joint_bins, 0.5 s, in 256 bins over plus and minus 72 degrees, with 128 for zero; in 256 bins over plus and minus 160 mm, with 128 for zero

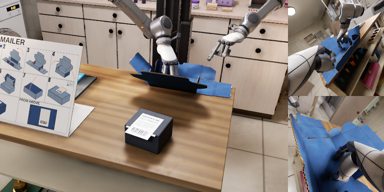R joints 80 14 -123 97 16 -52 112, 519 118 819, 5 -5 -100, 83 56 1, 50, tips 13 17 134, 26 84 135, 7 83 135, -10 43 72. L joints -26 66 -29 122 -16 -6 56, 379 319 873, 30 -20 -93, -78 51 -36, 0, tips 28 -88 97, 25 -118 133, 6 -43 69, -11 -43 71. Torso joints 822. Base. Camera 1655 339 1410, -82 -24 -51, -29 96 1

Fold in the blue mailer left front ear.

128 128 128 128 128 128 128 146 128 128 128 128 128 128 128 128 128 128 128 128 135 121 123 107 129 142 122 0 128 128 128 128 128 128 128 128 128 128 128 128 128 128 128 128
